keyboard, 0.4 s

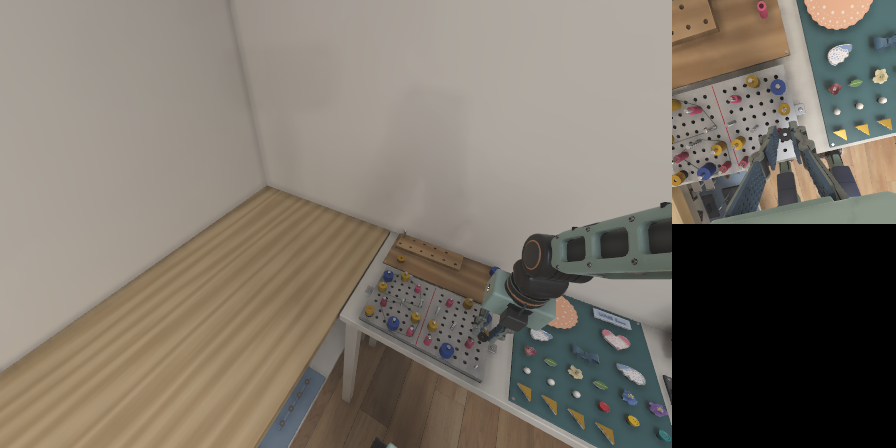R 337 567 278, 6 99 10, 86 0 -50, 21. Base. Camera 647, 0 66 75, 100 0 0

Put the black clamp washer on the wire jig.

> a16 f18 s40 x6
